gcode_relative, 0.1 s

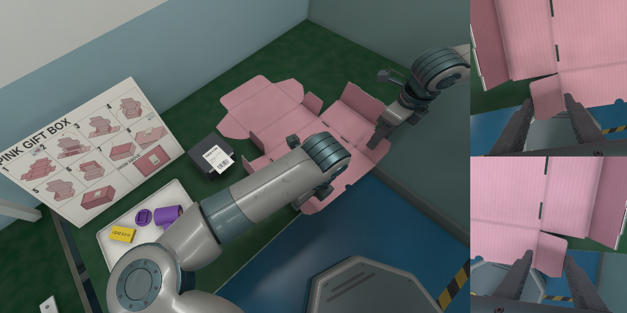R 554 -172 819, 0 3 -100, 17 -98 -3, 54. L 498 128 818, 1 -3 -100, 18 -98 3, 54. Base. Camera 373 322 1441, 48 -11 -87, -42 -90 -12

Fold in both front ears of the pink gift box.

T1 G91 G1 X-2.3 Y12.1 Z3.7 A2.2 B0.5 C0.1 S52.0
T2 G91 G1 X2.3 Y-12.5 Z3.2 A-2.4 B-0.5 C-0.2 S51.7
